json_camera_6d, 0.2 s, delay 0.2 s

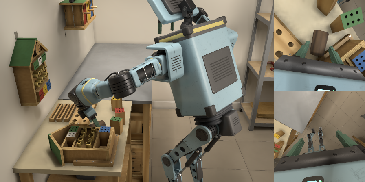R 195 -404 1890, 1 89 45, 73 -31 61, 110. L -224 169 1502, 30 74 60, 58 35 -74, 65. Base. Camera 1665, -1 -89 -45
{"right": {"position": [0.195, -0.404, 1.890], "rotation": [-0.684, -0.321, 0.655, 0.730, -0.314, 0.607], "gripper": 0.110}, "left": {"position": [-0.224, 0.169, 1.502], "rotation": [0.759, -0.567, 0.320, 0.575, 0.355, -0.737], "gripper": 0.065}, "base": [0.000, 0.000, 0.000]}

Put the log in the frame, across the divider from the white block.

{"right": {"position": [0.195, -0.404, 1.890], "rotation": [-0.684, -0.321, 0.655, 0.730, -0.314, 0.607], "gripper": 0.110}, "left": {"position": [-0.217, 0.187, 1.517], "rotation": [0.759, -0.566, 0.320, 0.576, 0.355, -0.737], "gripper": 0.065}, "base": [0.000, 0.000, 0.000]}
